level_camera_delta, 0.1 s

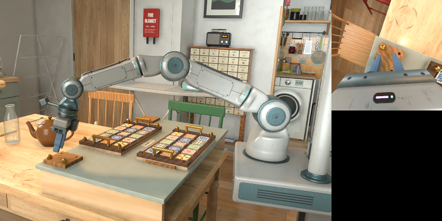R -369 388 1011, -27 96 -1, -2 0 100, 32. Base. Camera 556, 1 23 97, 100 -4 0

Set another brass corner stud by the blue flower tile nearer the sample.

R478503490500497502500 B500500500
